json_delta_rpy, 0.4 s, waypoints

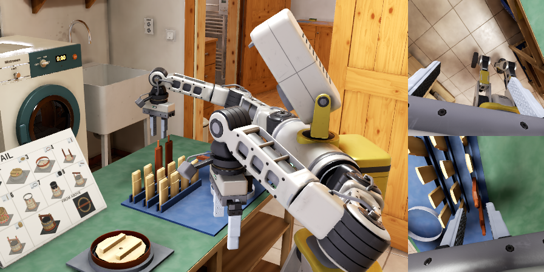R 375 -603 1040, 0 0 -100, 74 -67 0, 34. L 330 247 1151, 0 0 -100, 0 -100 0, 110. Base. Camera 537 1050 1638, -18 -92 -34, -98 19 2

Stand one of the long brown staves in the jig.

{"right": {"position": {"x": 0.3, "y": 1.5, "z": -69.4}, "rotation": {"roll": -0.1, "pitch": 0.2, "yaw": 0.5}}, "base": {"forward": -0.1, "left": 0.0, "turn_left": 0.0}}
